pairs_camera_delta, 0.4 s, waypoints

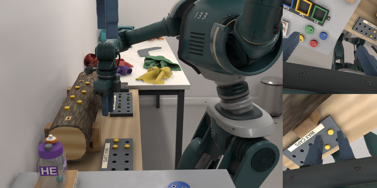R -117 58 1142, -1 94 34, 38 -31 87, 28. L -66 -128 620, 0 94 34, -24 -33 91, 110. Base. Camera 571, 0 -94 -34

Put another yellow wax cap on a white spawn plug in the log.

R: position x=+25 y=+77 z=-34 rotation rx=-0.5 ry=+0.1 rz=+0.0 | L: position x=+0 y=+0 z=+0 | base forward=+0 left=+0 turn_left=+0.0
